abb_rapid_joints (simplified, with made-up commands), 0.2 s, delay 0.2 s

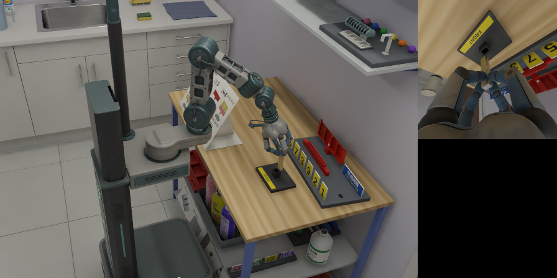R joints 0 40 -6 134 -3 31 -35, 508 -211 981, 31 -20 -93, 95 0 32, 9, tips 0 -15 156, 15 0 157, 0 13 156, -18 0 157. Torso joints 592. Base. Camera -338 -1370 2093, 32 73 -61, 93 -38 4
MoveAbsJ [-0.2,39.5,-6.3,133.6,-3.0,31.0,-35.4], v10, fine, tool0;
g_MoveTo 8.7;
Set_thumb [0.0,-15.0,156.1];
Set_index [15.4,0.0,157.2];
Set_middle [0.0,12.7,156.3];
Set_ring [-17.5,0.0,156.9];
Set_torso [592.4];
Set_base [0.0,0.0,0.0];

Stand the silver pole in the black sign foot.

MoveAbsJ [0.2,39.4,-5.7,133.4,-3.6,33.0,-35.6], v20, fine, tool0;
g_MoveTo 0.0;
Set_thumb [0.0,1.5,146.5];
Set_index [-12.7,-0.5,138.9];
Set_middle [0.0,-12.6,139.3];
Set_ring [11.5,-1.0,137.9];
